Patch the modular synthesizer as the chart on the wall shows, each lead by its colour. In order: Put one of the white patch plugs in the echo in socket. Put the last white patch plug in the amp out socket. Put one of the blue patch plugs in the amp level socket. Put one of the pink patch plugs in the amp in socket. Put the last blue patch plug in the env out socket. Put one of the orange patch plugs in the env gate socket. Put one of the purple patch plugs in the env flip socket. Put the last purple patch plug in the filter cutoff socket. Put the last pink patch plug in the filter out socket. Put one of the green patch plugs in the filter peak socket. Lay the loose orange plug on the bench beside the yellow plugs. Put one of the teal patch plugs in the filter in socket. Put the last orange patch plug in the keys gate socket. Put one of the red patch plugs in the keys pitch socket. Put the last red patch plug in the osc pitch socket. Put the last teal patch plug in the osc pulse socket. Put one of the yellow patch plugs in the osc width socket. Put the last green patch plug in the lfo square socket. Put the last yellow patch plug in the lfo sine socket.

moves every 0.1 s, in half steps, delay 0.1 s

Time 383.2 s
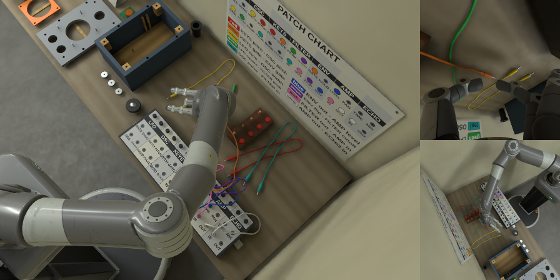C571 R488780379487593536403480515025t500474658i530623659m500522660r470624657e470675270

R510454481498474462500
R508460482497468456500t500501500
R509460479497466456500
R512458476500464457500
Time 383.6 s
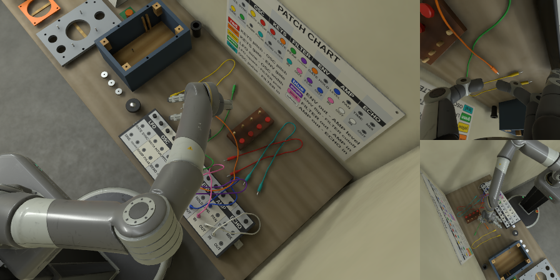C571 R490769375508594533401510494023t500475658i530623659m500522660r470624657e466660268

R513456473501462459500e473452465
R514454471502462461500e474466452
R518450469504460462500e474474439
R519448467505456464500e472482429
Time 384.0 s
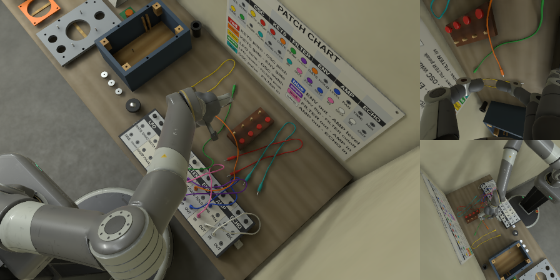C571 R494759369526588539415540467023t500476658i530623659m500522660r470624657e460648260

R520444464504454468500e468488426
R520450468503460475500e471494432
R517460474501468482500e477498447
R513468480501474487500e483504457
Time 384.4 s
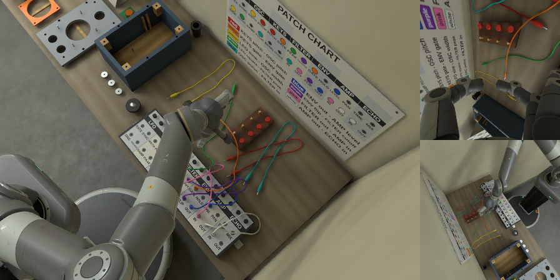C571 R498747362531581551440558444023t500476658i530623659m500522660r470624657e453645245

R512468482501476487500e484508459
R513470480500476489500e487520456
R516472476498474490500
R519472477496472491500
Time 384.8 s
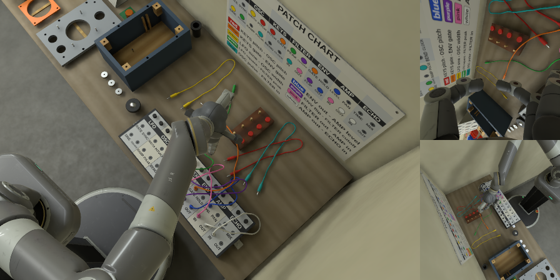C571 R501740358528578556458562434023t500476658i530623659m500522660r470624657e449647235

R519470477496474491500
R522482470495468493500
R532498455490460497500
R538514450488456503500
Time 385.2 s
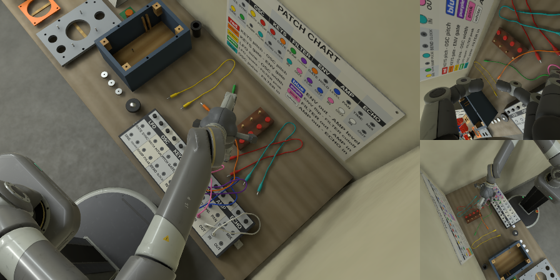C571 R506736351519579558479561424023t500476658i530623659m500522660r470624657e449657226

R535534458485450506500
R528548467480448508500
R524552473473450509500
R523552476467454509500
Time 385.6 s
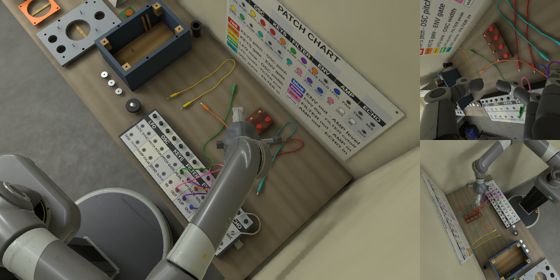C571 R512742342497585552503552415023t500476658i530623659m500522660r470625657e455674227

R521550477462456509500e547504597
R522548478460458507500e546504609
R520548481455462507500
R519546482453464506500
